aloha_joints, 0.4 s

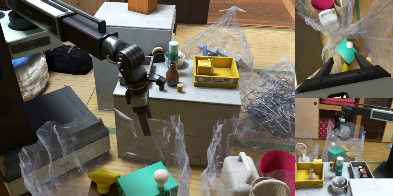R joints 84 189 8 -83 -46, 169 -733 654, 16 -11 -98, -62 -78 -1, 80. Torso joints 405. Camera -307 -1369 1343, 48 65 -59, 80 -60 0
[1.460, 0.189, 0.146, -1.441, -0.800, 0.73, 0.405]

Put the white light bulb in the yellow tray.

[1.483, 0.228, 0.146, -1.426, -0.784, 0.73, 0.404]
